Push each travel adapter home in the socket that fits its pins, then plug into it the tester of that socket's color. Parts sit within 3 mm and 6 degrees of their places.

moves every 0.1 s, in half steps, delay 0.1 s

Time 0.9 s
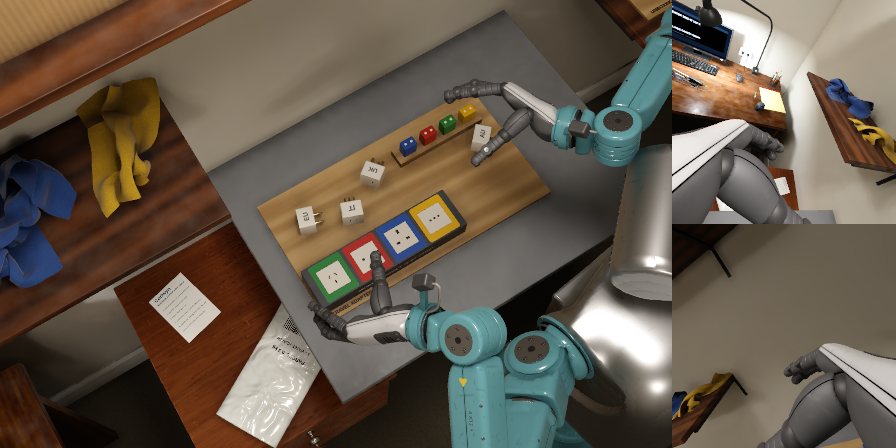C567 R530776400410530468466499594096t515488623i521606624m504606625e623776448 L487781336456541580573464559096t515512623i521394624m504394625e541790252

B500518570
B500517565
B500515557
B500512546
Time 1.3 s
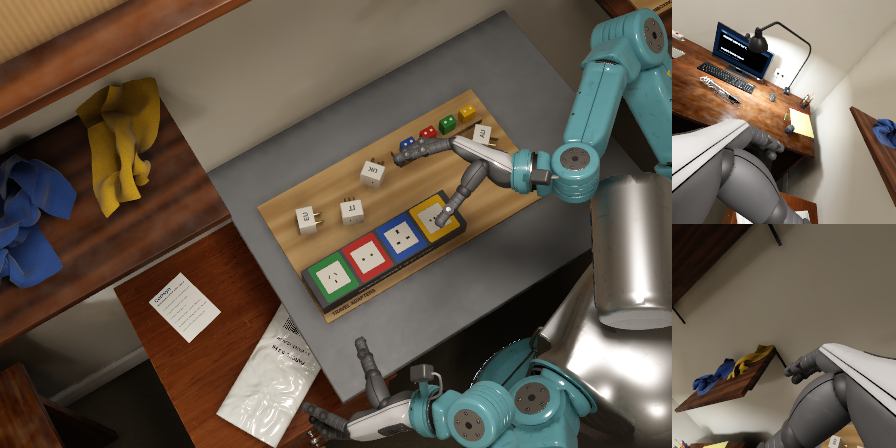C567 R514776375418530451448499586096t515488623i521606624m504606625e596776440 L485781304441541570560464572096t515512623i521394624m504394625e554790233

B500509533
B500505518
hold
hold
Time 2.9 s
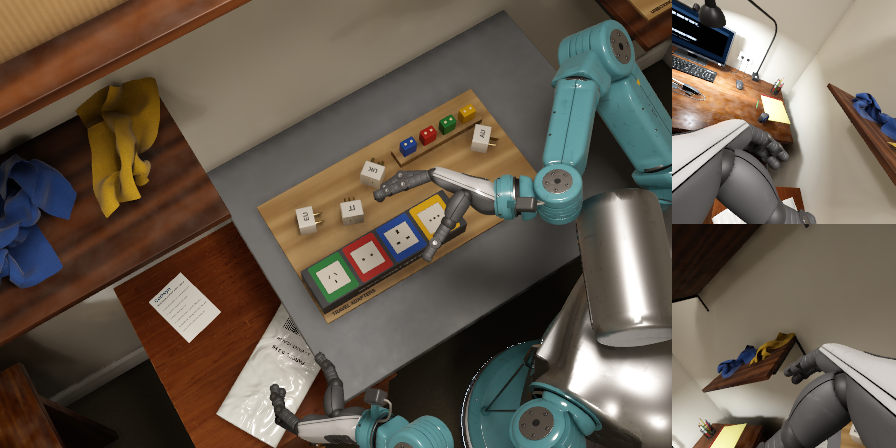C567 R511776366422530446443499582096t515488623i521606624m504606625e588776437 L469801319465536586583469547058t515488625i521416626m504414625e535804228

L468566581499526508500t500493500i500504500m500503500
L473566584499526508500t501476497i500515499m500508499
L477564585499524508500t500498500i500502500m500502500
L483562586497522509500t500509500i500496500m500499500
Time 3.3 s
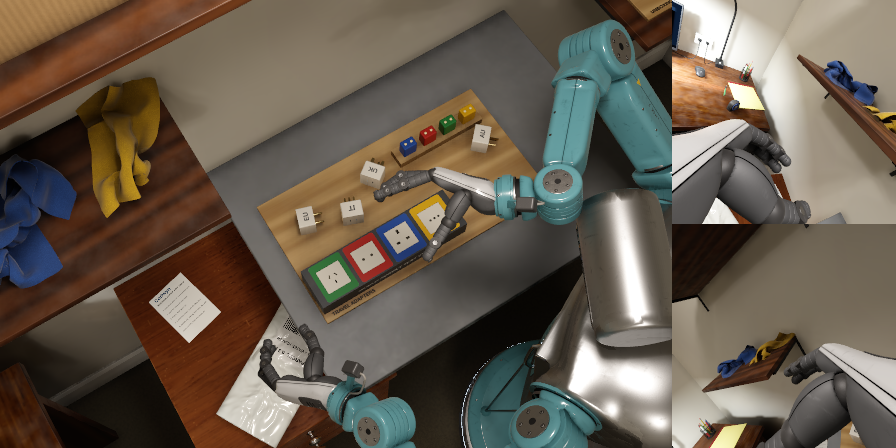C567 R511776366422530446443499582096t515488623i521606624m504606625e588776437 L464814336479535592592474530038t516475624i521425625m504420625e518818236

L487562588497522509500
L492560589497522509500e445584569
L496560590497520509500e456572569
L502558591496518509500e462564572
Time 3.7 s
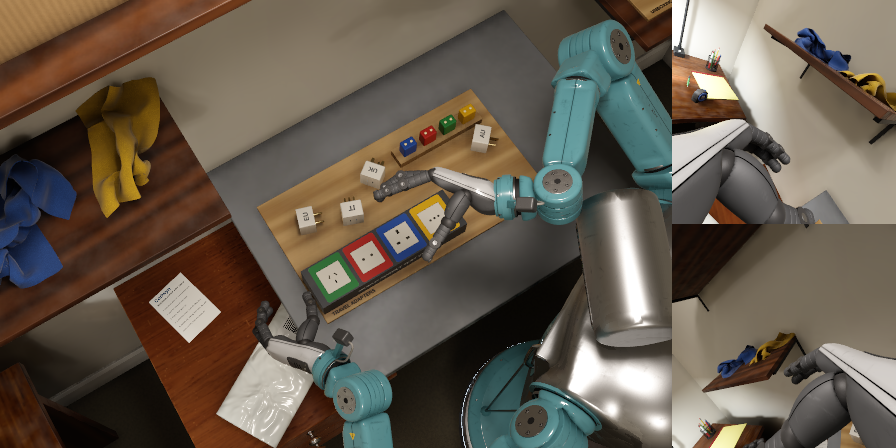C567 R511776366422530446443499582096t515488623i521606624m504606625e588776437 L463827355492536593597481516057t515489624i521417626m504417625e506836250

L507558592496518509500
L513556593496518509500
L517556592495518507500
L521554592493518507500
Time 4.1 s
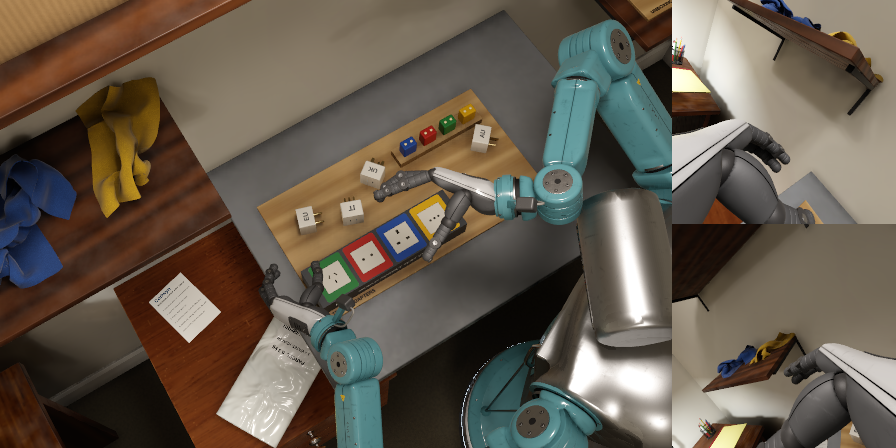C567 R511776366422530446443499582096t515488623i521606624m504606625e588776437 L465839374502539592599487503058t515490624i521417626m504417625e500849266

L525552591494518509500
L529550590494516509500e491532573
L533550590491516508500e493526572
L536548589491516508500e495522574
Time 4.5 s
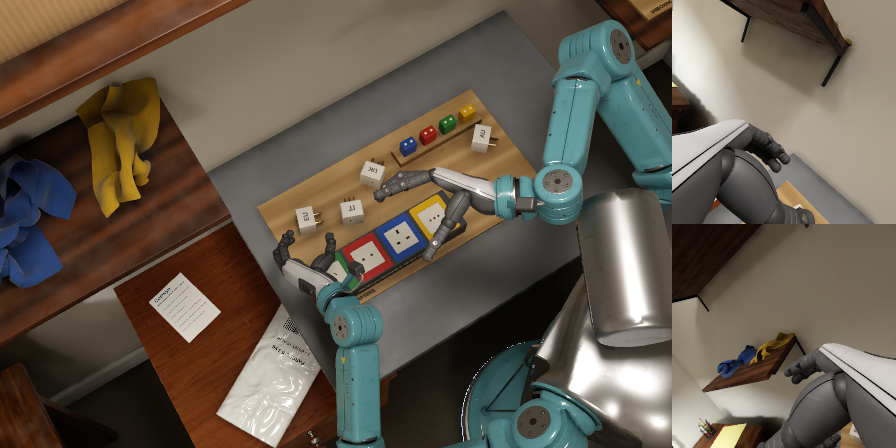C567 R511776366422530446443499582096t515488623i521606624m504606625e588776437 L471850394511544589599493491058t515490624i521417626m504417625e498856281

L540546588491516508500
L546544587489516508500
L550544586487516508500
L552542584485516509500
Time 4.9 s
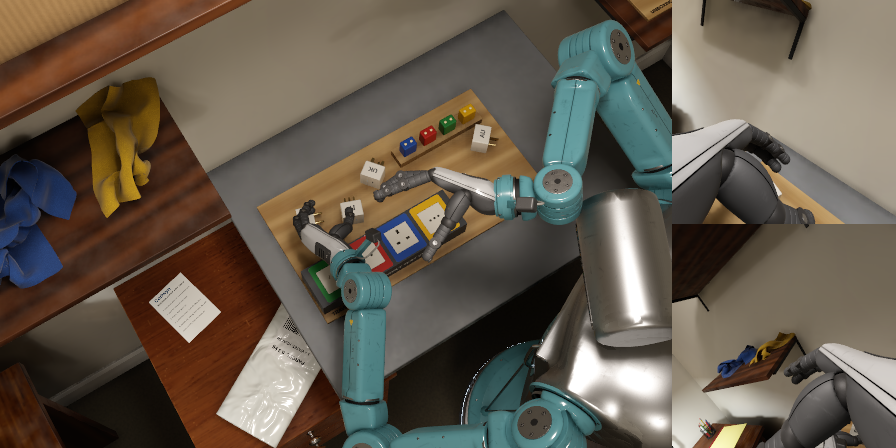C567 R511776366422530446443499582096t515488623i521606624m504606625e588776437 L481860412518552583598498480058t515490624i521417626m504417625e499860298

L553540582483516509500e508498576
L552538572483516507500e507490572
L548534562483516507500e509488563
L539534546483514507500
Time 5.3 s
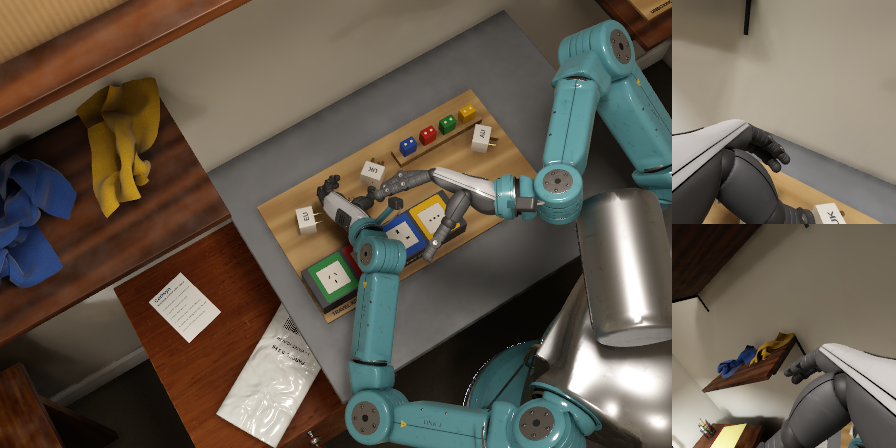C567 R511776366422530446443499582096t515488623i521606624m504606625e588776437 L492868427524563574595500468058t515490624i521417626m504417625e501859313

L528530533483510505500
L513518516
L505506505496502501500
hold
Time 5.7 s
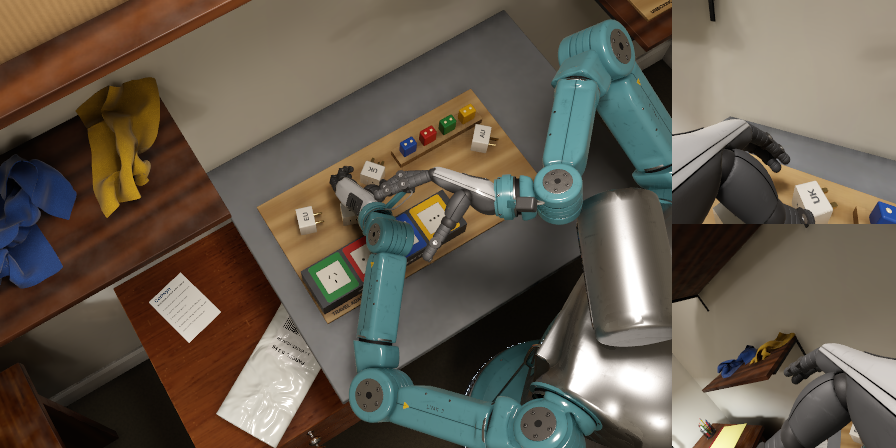C567 R511776366422530446443499582096t515488623i521606624m504606625e588776437 L496872431526569567593500464058t515490624i521417626m504417625e502858318

hold
hold
L502522514
L505542528500502500500
L510552533
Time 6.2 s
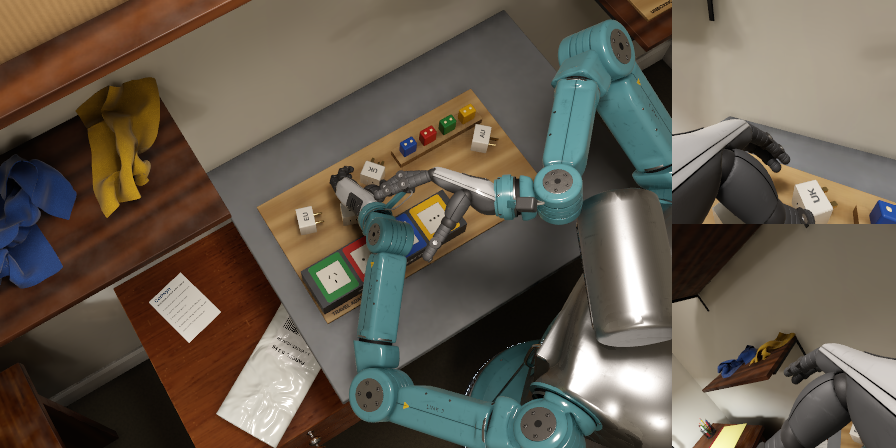C567 R511776366422530446443499582096t515488623i521606624m504606625e588776437 L496875433526569567593500464058t515490624i521417626m504417625e504859320

L509548529
L510538523
L507528515
L503514508
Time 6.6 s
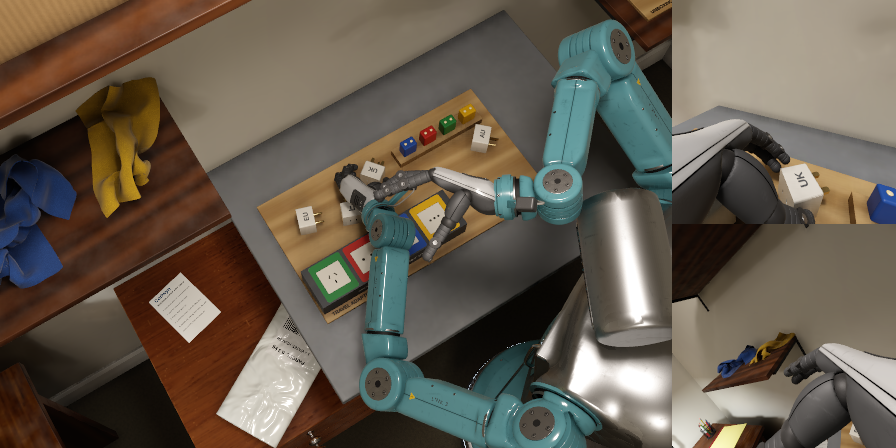C567 R511776366422530446443499582096t515488623i521606624m504606625e588776437 L498884438527569567593500463058t515490624i521417626m504417625e508862324

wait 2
L500500500
hold
Lt500494500i500505500m500505500
hold
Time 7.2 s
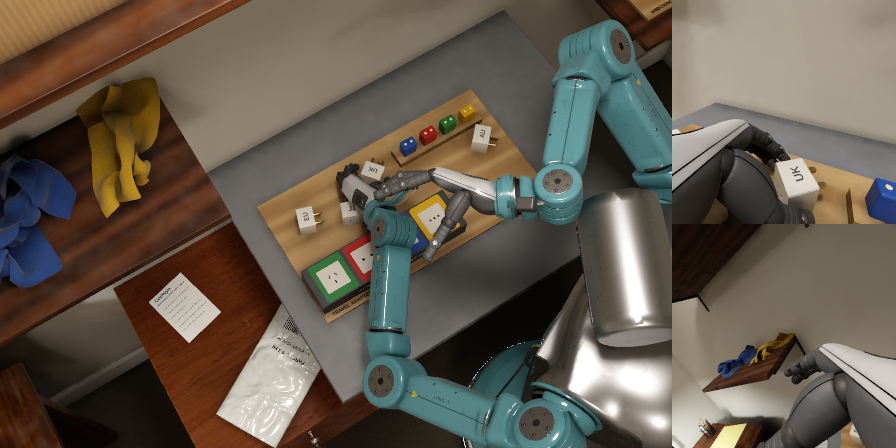C567 R511776366422530446443499582096t515488623i521606624m504606625e588776437 L499885439527569567593500463056t515489624i521418626m504418625e508863325

Lt500494500m500505500
Lt500496500i500505500m500505500
Lt500496500i500506500m500505500
Lt500496500i500506500m500505500
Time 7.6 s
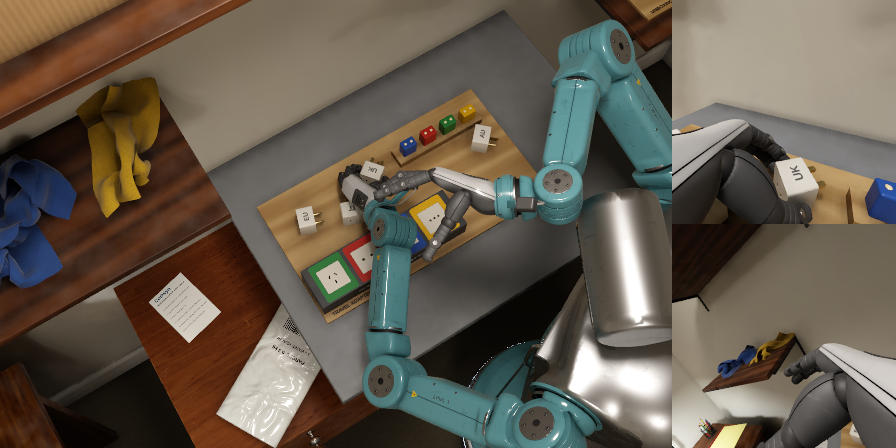C567 R511776366422530446443499582096t515488623i521606624m504606625e588776437 L499885439527569567593500463043t515483624i521425626m504425625e508863325

Lt499500500i500506500m500505500
Lt500495499i500504499m500501499
Lt501484497i500509498m500503499
Lt502474494i499514496m500506498
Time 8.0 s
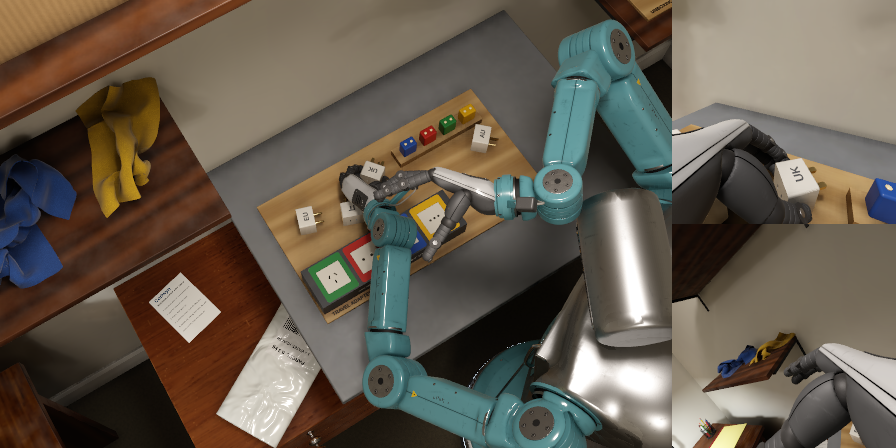C567 R511776366422530446443499582096t515488623i521606624m504606625e588776437 L499885439527569567593500463040t515482624i521428625m504427625e508863325

L500486500t502473493i499516496m500507498e490488500
L500462498t503473493i499518495m500510497
L501440496499504504500
L503432493498510513500
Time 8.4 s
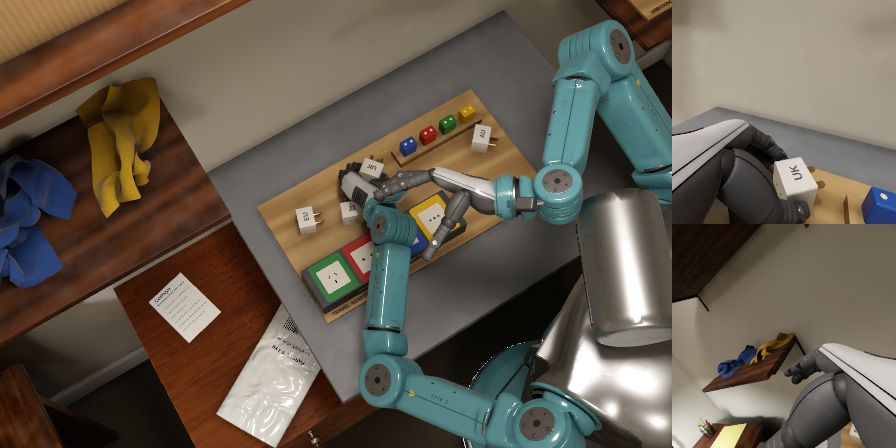C567 R511776366422530446443499582096t515488623i521606624m504606625e588776437 L499879439527570567593501462038t515481624i521428625m504427625e505859325

L504432491497518519500m500509498
L504442489498524525500
L506450489497526529500
L508454486497526529500e474460482
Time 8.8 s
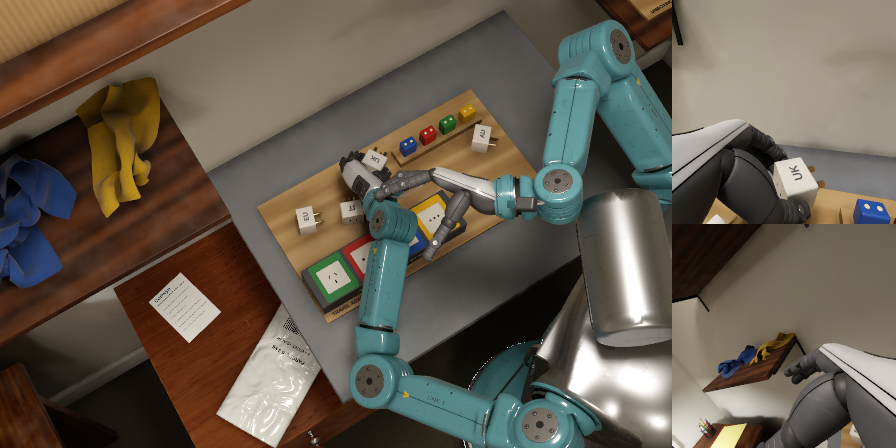C567 R511776366422530446443499582096t515488623i521606624m504606625e588776437 L499867436524575562584515449038t515481624i521428625m504427625e501852323

L509456484497526529500e476458480
L507458482499526529500
L509462480497526529500
L511466480497526529500
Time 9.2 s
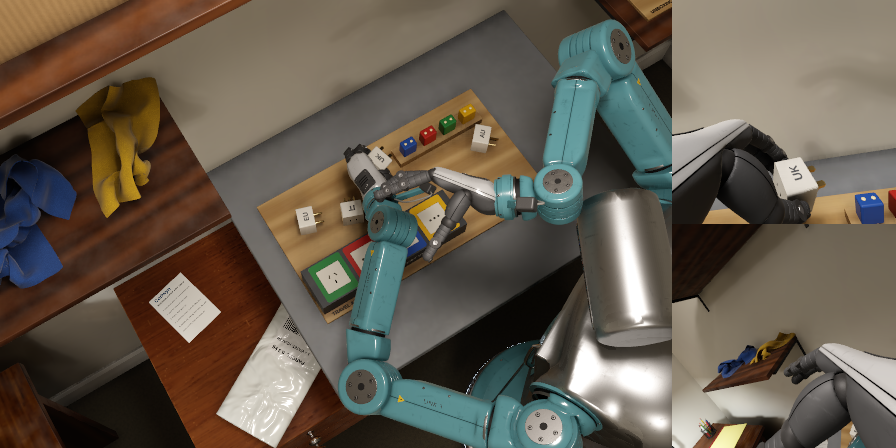C567 R511776366422530446443499582096t515488623i521606624m504606625e588776437 L501858432518581556568531434038t515481624i521428625m504427625e496844318

L511468480497526527500
L512472477497528527500
L512472475497528529500
L512476475497526529500
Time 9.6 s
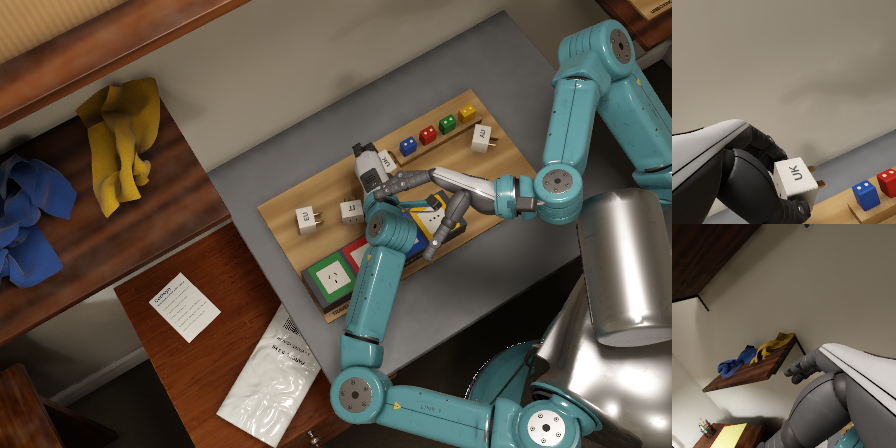C567 R511776366422530446443499582096t515488623i521606624m504606625e588776437 L503852428511585552547542422038t515481624i521428625m504427625e493838313

L512480475497526529500
L512482475497526527500
L513484473499526527500
L513488473499526529500e491466473
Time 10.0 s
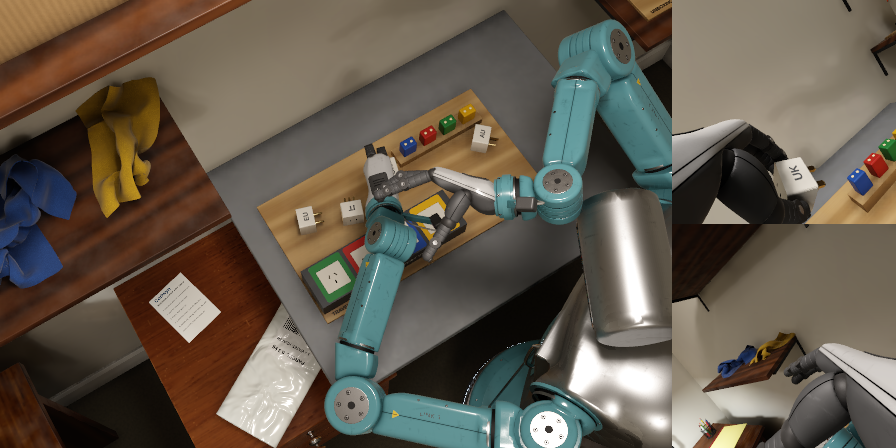C567 R511776366422530446443499582096t515488623i521606624m504606625e588776437 L506848422503587549522547415038t515481624i521428625m504427625e491832308

L513492473497526529500t501473493e491466473
L513494473497526529500
L513496473497526529500
L513498473497526529500
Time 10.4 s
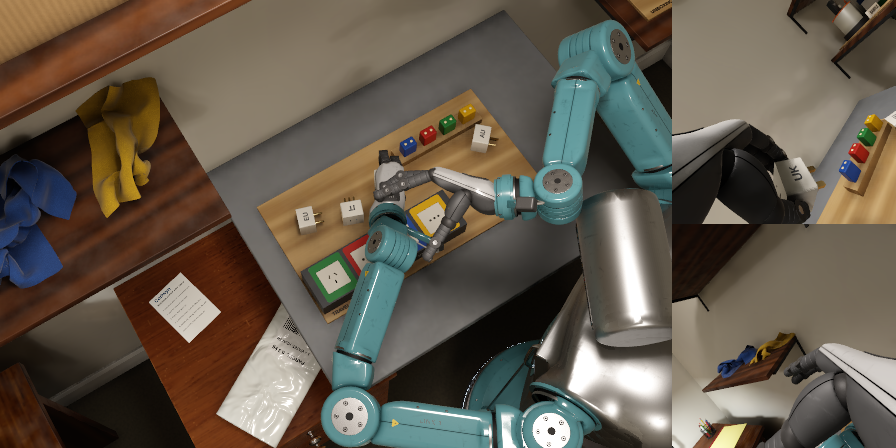C567 R511776366422530446443499582096t515488623i521606624m504606625e588776437 L508847417493587548495548412038t515481624i521428625m504427625e489826303

L511502474497526529500
L512506475497526529500
L512508475497526527500
L512510475497526527500
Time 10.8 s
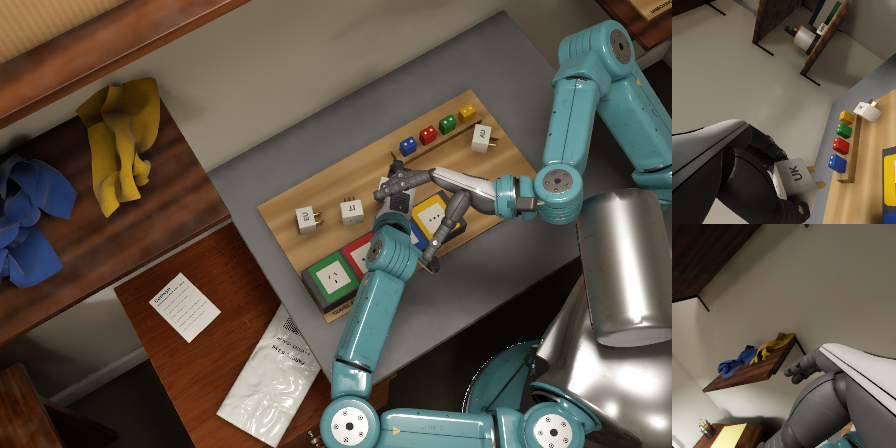C567 R511776366422530446443499582096t515488623i521606624m504606625e588776437 L510848411484586549469543415038t515481624i521428625m504427625e489822298

L512512475497526529500
L512518477495526529500
L511518480497526529500
L511522480497526529500
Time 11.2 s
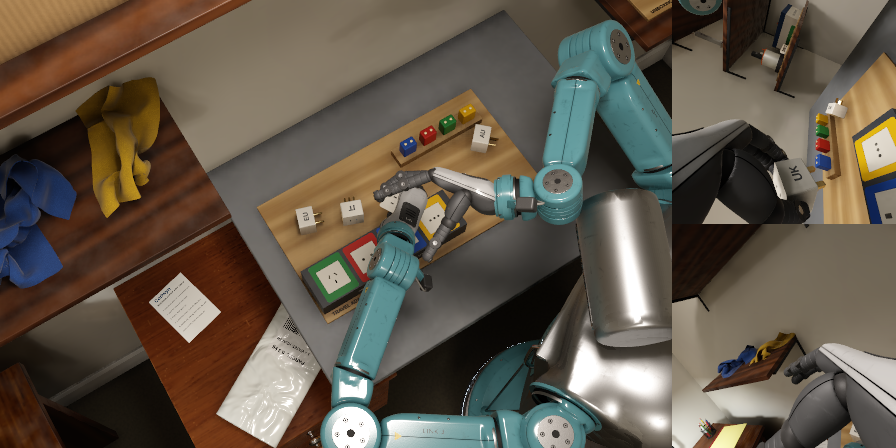C567 R511776366422530446443499582096t515488623i521606624m504606625e588776437 L512851407475582551446532422038t515481624i521428625m504427625e489819295

L509524480497526529500
L509528482497528529500
L507532484497528529500e502490498
L506534487497526529500
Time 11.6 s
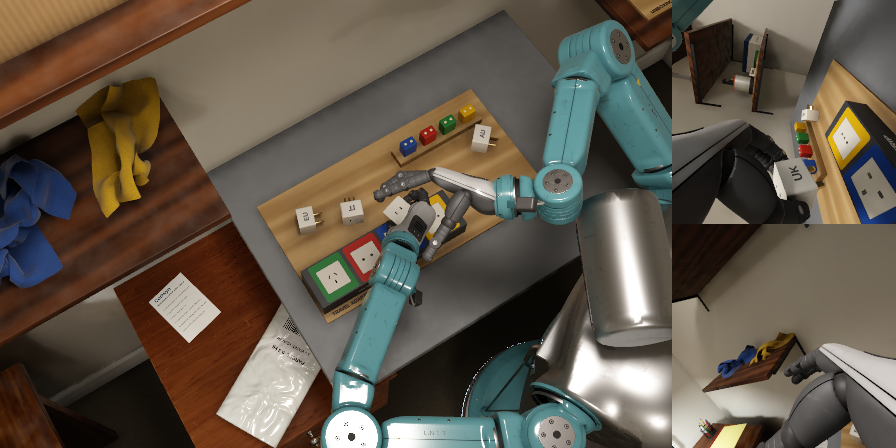C567 R511776366422530446443499582096t515488623i521606624m504606625e588776437 L514857403469577555427517434038t515481624i521428625m504427625e489817293

L506534489497524529500
L504538491497524527500
L503540493497518519500
L501540496497508509500
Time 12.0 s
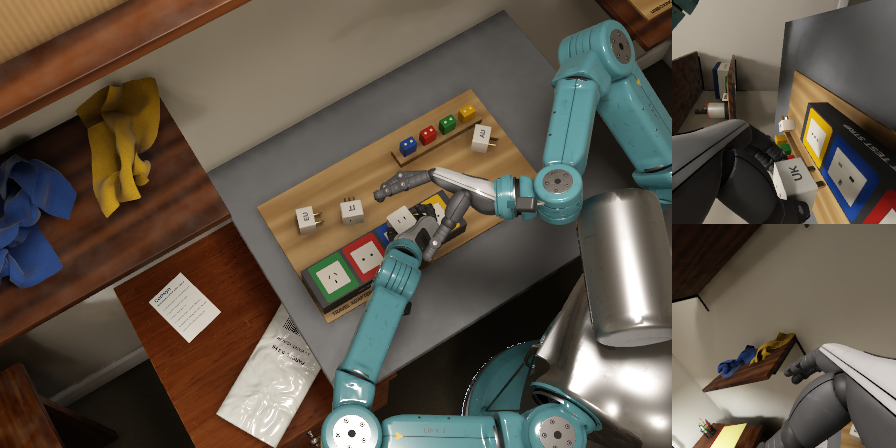C567 R511776366422530446443499582096t515488623i521606624m504606625e588776437 L514864401464572559415501447038t515481624i521428625m504427625e489818294

L502528498
L502514500
hold
L500500500
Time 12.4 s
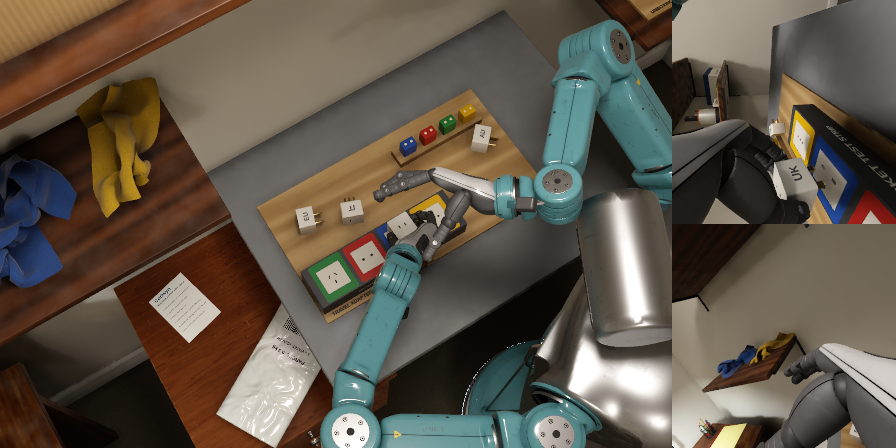C567 R511776366422530446443499582096t515488623i521606624m504606625e588776437 L515868401464572559415500447038t515481624i521428625m504427625e489820294

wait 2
L498502498502502502500
L498506498
L500508498502500502500
L500508500
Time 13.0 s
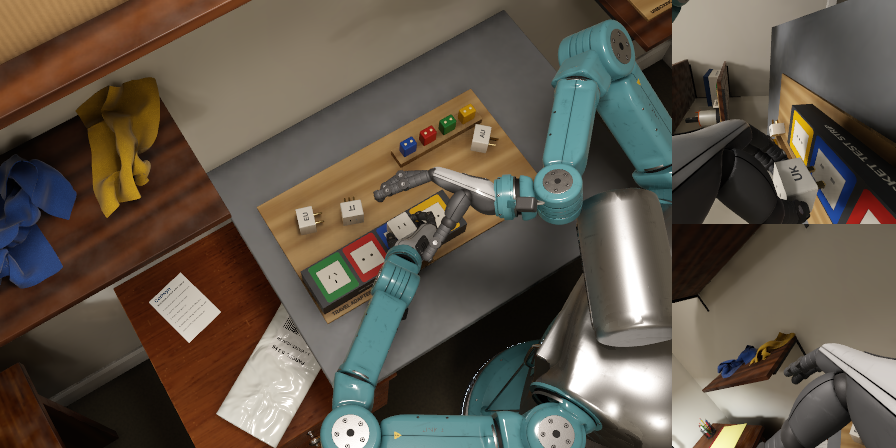C567 R511776366422530446443499582096t515488623i521606624m504606625e588776437 L514869401464571560414500448038t515481624i521428625m504427625e489821294

L500506500
L500506500
L500508500
L500510500
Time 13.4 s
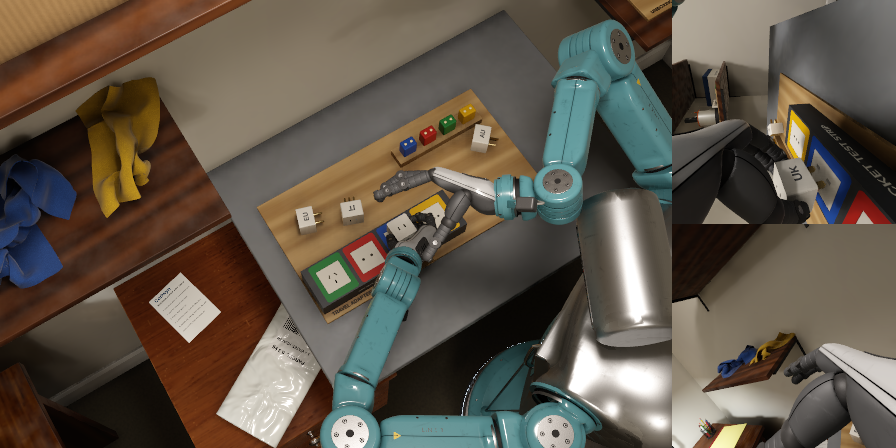C567 R511776366422530446443499582096t515488623i521606624m504606625e588776437 L514870401463571560415500448038t515481624i521428625m504427625e489822294

hold
hold
hold
L500512500500500498500t503468490i500521494m501511496
